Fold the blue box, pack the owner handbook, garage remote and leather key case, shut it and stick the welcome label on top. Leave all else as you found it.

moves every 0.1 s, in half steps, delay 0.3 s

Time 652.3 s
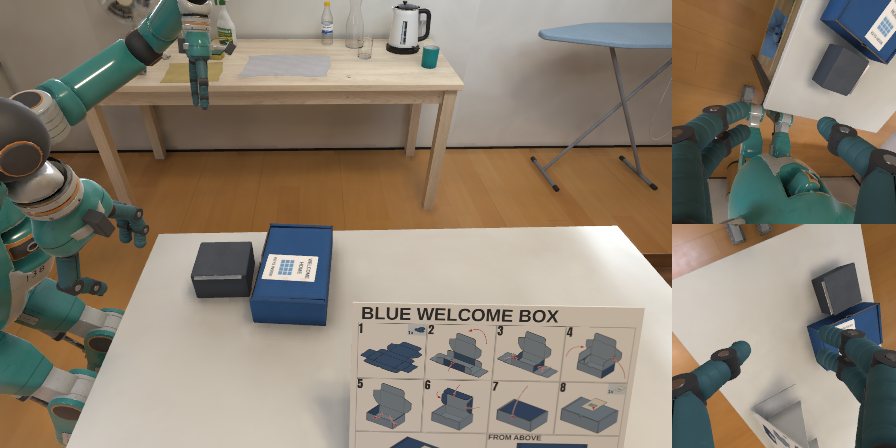C540 R428599347496595531530472591059t500461646i512538647m488538647e383586290 L420599482498595469539472412060t500539646i512462647m488462647e370587535

hold
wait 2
R498498499
R497498498
hold
hold
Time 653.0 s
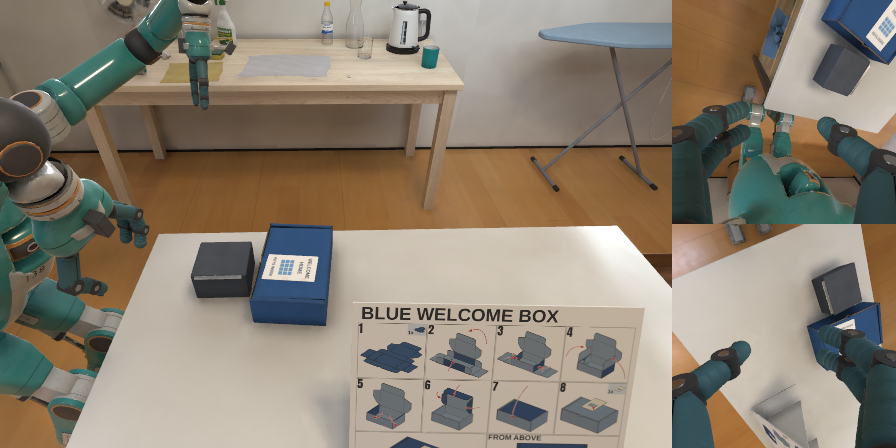C540 R428599347496595531530472591059t500461646i512538647m488538647e383586291 L420599482498595469539473412060t500539646i512462647m488462647e370586534

hold
hold
hold
hold
hold
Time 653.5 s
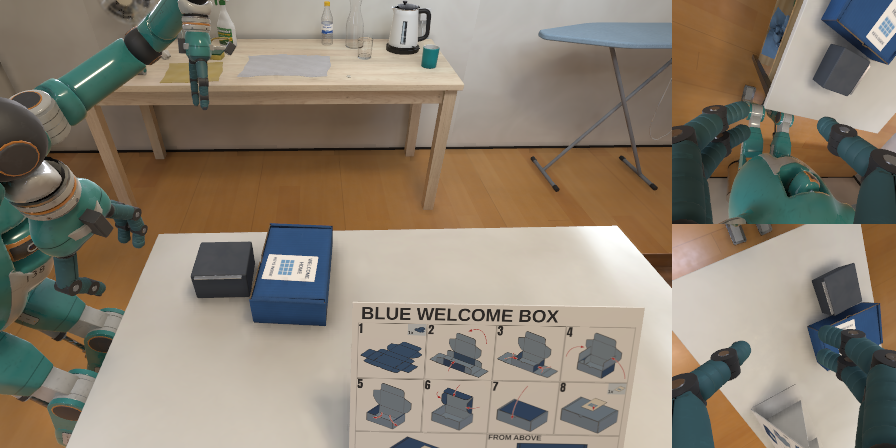C540 R428599347496595531530472591059t500461646i512538647m488538647e382586290 L420599482498595469539472412060t500539646i512462647m488462647e370586534

hold
hold
hold
hold
hold
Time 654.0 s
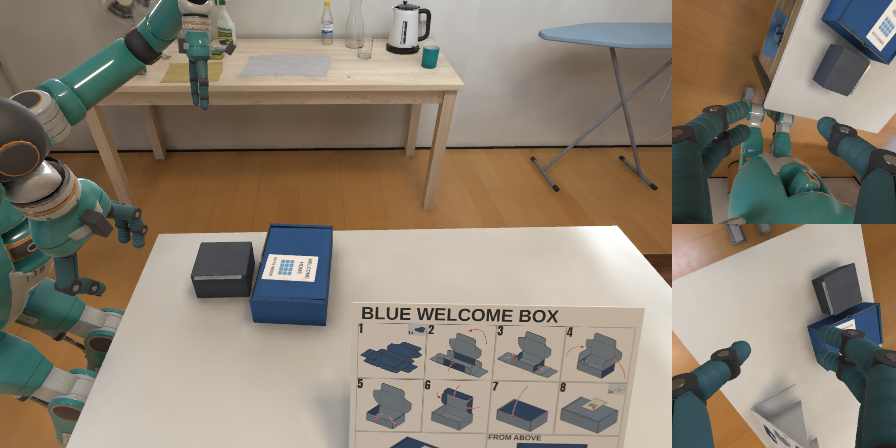C540 R428599347496595531530472591059t500461646i512538647m488538647e382586290 L420599482498595469539473412060t500539646i512462647m488462647e370586534

done
